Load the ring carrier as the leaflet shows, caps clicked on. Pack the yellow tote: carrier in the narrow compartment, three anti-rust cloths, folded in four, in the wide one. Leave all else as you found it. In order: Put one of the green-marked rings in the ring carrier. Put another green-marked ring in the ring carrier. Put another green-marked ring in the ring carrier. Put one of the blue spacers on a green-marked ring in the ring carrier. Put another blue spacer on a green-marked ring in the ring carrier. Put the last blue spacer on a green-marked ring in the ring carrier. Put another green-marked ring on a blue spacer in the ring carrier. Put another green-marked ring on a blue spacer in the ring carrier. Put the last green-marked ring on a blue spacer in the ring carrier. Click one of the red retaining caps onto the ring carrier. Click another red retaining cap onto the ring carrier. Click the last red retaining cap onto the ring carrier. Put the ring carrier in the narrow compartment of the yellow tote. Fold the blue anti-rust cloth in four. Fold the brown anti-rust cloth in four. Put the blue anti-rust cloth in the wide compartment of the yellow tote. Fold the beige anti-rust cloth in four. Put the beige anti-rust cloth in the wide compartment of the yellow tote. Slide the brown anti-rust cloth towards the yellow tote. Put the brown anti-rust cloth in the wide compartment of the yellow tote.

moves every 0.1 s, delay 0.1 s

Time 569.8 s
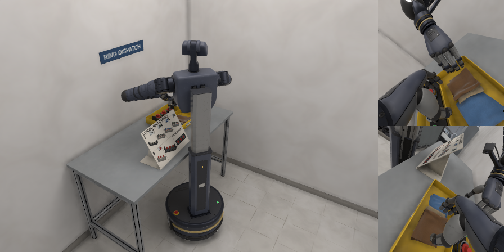C531 R497775792504600508439509421071t515504624i521590625m504590625r487590622l473591609e581712788 L464774782507599511446513417071t515496624i521410625m504410625r488410622l472408608e385714709

R500478528498505501500l499505498 L484474491497498502500
R498477530498505501500 L484473490497498502500
R497475530498505501500 L484473489497498502500
R497476530498505501500e491486506 L484472489496498502500
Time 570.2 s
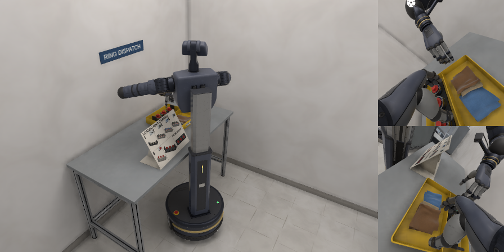C531 R497765804503600504433505426080t515499624i521594625m504594625r487595622l473593608e580708790 L457763777504600507448508415080t515501624i521406625m504406625r488405621l472406608e380706705

R497476530499505502500 L485473490496498502500
R498477529499505502500 L485474490497498501500
R498481524499505501500 L487478491498498501500
R498484520499504501500 L490482493498498501500
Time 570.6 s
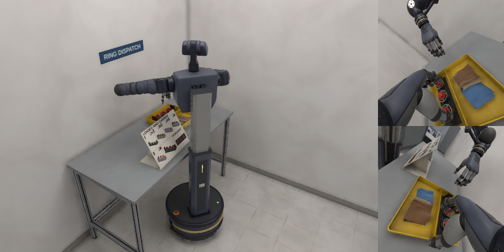C531 R496755817501600501428501431080t515499624i521594625m504594625r487595622l473593608e575703792 L450751773502600502451503413080t515501624i521406625m504406625r488405621l472406608e376697700

R499489514 L493488496
R499493509500501500500 L496492497499499501500
R500497504500501500500 L497496499
hold
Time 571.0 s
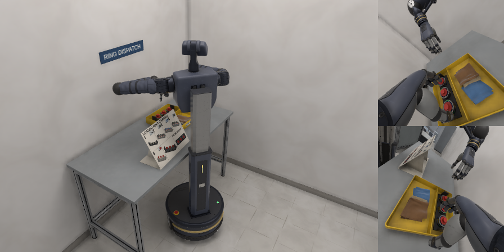C531 R495751822500600500426500433080t515499624i521594625m504594625r487595622l473593608e572701793 L447746771500600501453501412080t515501624i521406625m504406625r488405621l472406608e375694697

hold
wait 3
R500501500
hold
hold
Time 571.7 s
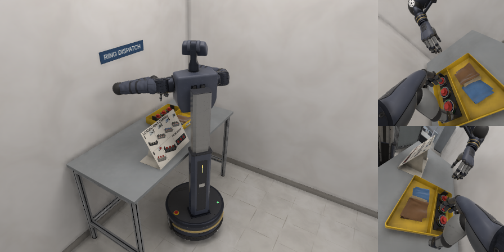C531 R495751822500600500426500433080t515499624i521594625m504594625r487595622l473593608e572701793 L447746771500600501453501412080t515501624i521406625m504406625r488405621l472406608e375694697

hold
hold
hold
hold
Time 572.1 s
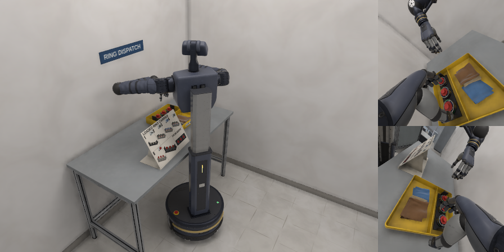C531 R495751822500600500426500433080t515499624i521594625m504594625r487595622l473593608e572701793 L447746771500600501453501412080t515501624i521406625m504406625r488405621l472406608e375694697

hold
hold
hold
hold
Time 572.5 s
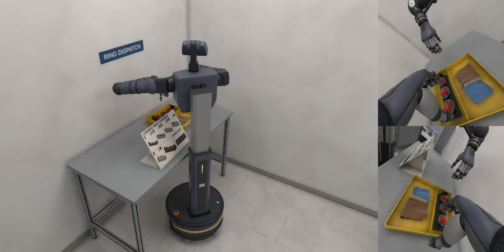C531 R495751822500600500426500433080t515499624i521594625m504594625r487595622l473593608e572701793 L447746771500600501453501412080t515501624i521406625m504406625r488405621l472406608e375694697

done
